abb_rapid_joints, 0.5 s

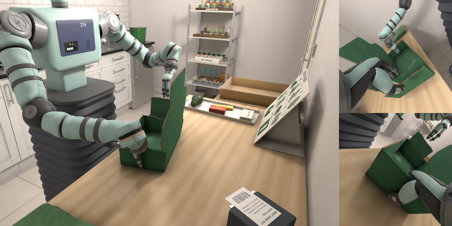R joints 35 22 -22 63 101 -101 -53, 466 -149 20, 0 1 -100, -18 98 1, 3, tips 12 32 103, 16 47 104, 4 49 103. L joints 21 45 -18 117 99 -89 -3, 391 174 169, 4 -7 -100, -34 94 -8, 28, tips 12 -18 104, 18 -58 105, 2 -60 105. Torso joints 380. Base. Camera 855 -723 528, -40 82 -41, 89 45 2
T_ROB_R: MoveAbsJ [35.2,21.7,-22.2,63.5,100.9,-101.1,-53.1], vmax, fine, tool0;
T_ROB_R: g_MoveTo 3.5;
T_ROB_R: Set_thumb [12.2,31.9,102.6];
T_ROB_R: Set_index [15.9,47.3,103.5];
T_ROB_R: Set_middle [4.2,48.7,102.7];
T_ROB_L: MoveAbsJ [20.6,45.2,-18.4,116.5,99.5,-88.9,-2.5], vmax, fine, tool0;
T_ROB_L: g_MoveTo 28.2;
T_ROB_L: Set_thumb [12.4,-18.3,104.2];
T_ROB_L: Set_index [18.4,-58.3,105.5];
T_ROB_L: Set_middle [1.9,-60.0,105.0];
Set_torso [380.4];
Set_base [0.0,0.0,0.0];

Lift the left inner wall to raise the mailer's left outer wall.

T_ROB_R: MoveAbsJ [35.4,21.3,-22.0,62.1,100.8,-100.8,-54.2], vmax, fine, tool0;
T_ROB_R: g_MoveTo 0.0;
T_ROB_R: Set_thumb [17.2,60.2,87.4];
T_ROB_R: Set_index [16.8,30.0,95.2];
T_ROB_R: Set_middle [4.3,43.2,100.4];
T_ROB_L: MoveAbsJ [6.7,41.4,-2.5,109.1,119.2,-84.5,-32.7], vmax, fine, tool0;
T_ROB_L: g_MoveTo 59.1;
T_ROB_L: Set_thumb [12.4,-3.3,104.2];
T_ROB_L: Set_index [17.4,-75.3,105.5];
T_ROB_L: Set_middle [2.9,-75.0,105.0];
